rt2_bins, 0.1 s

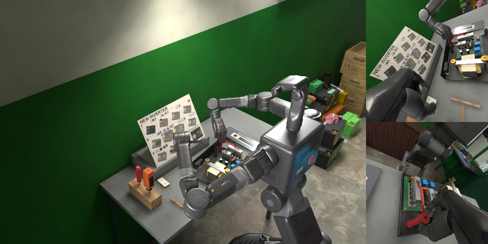R 463 -100 108, 0 0 -100, -91 42 0, 13, tips 15 26 124, 15 65 126, 6 44 74, -10 40 66, -21 39 59. L 366 303 273, 0 0 -100, -71 71 0, 19, tips 15 -23 124, 15 -71 125, 6 -43 74, -10 -40 66, -22 -39 59. Base. Camera -531 1197 1375, 58 -57 -57, -70 -71 -1

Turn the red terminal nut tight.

0 128 128 128 128 128 109 255 128 131 128 128 125 127 128 128 127 128 128 127 128 128 127 128 128 128 128 128 128 205 128 128 128 128 128 128 128 128 128 128 128 128 128 128 128 128 128 128
